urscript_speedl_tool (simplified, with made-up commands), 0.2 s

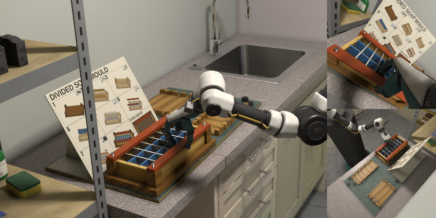R 10 718 1420, 0 100 1, -85 0 52, 38, tips 15 20 125, 24 72 126, 7 73 125, -10 41 60, -22 40 54. Base. Camera 815, -2 39 92, 100 6 0

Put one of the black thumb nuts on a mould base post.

speedl(in_tool([-0.001, -0.002, -0.002, 0.00, 0.00, 0.00]), a=5)
rq_move(154)
set_thumb([0.000, 0.006, 0.000])
set_index([0.000, 0.000, 0.000])
set_middle([0.000, 0.000, 0.000])
set_ring([0.000, 0.000, 0.000])
set_little([0.000, 0.000, 0.000])
set_base([0.000, 0.000, 0.00])
